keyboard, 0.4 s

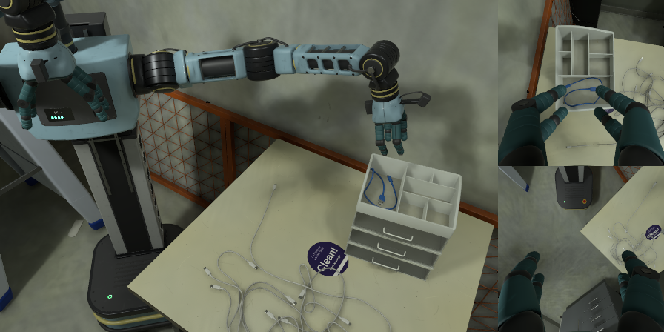R -336 393 584, 0 100 0, 98 0 18, 112, tips 19 -66 131, 19 66 131, -19 66 131, -19 -66 131. L 355 586 735, 34 93 -12, -41 3 -91, 40, tips 19 28 131, 19 -28 131, -19 -28 131, -19 28 131. Camera 1698, 0 67 74, 100 0 0

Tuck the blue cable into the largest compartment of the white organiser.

esc
